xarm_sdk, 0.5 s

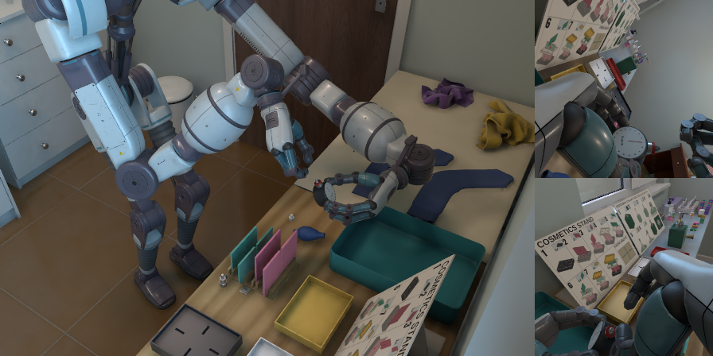R 682 17 983, 50 27 -82, 46 -89 -1, 12, tips 24 35 133, 26 81 136, 8 54 93. L 735 53 912, -76 -65 -1, -62 74 26, 47, tips 22 -23 153, 30 -93 154, 6 -89 154. Camera 1277 -725 1769, -53 54 -65, 72 70 0
right.set_servo_cartesian([681.6, 17.0, 982.7, -179.6, -34.8, 27.4])
right.set_gripper_position(86)
right.move_thumb(24.4, 35.2, 133.4)
right.move_index(26.2, 81.0, 135.6)
right.move_middle(8.4, 54.1, 92.7)
left.set_servo_cartesian([735.4, 53.2, 912.4, 91.6, -75.0, -51.3])
left.set_gripper_position(338)
left.move_thumb(21.6, -23.1, 153.0)
left.move_index(30.2, -92.6, 154.5)
left.move_middle(5.9, -89.1, 154.1)

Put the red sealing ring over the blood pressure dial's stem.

right.set_servo_cartesian([677.7, 15.6, 987.7, -179.5, -34.6, 27.3])
right.set_gripper_position(88)
right.move_thumb(24.5, 35.3, 133.4)
right.move_index(25.7, 81.6, 136.6)
right.move_middle(8.4, 54.2, 92.9)
left.set_servo_cartesian([735.0, 53.2, 912.3, 91.5, -75.0, -51.2])
left.set_gripper_position(234)
left.move_thumb(24.6, -61.1, 142.1)
left.move_index(29.2, -66.0, 148.0)
left.move_middle(6.7, -76.9, 150.1)
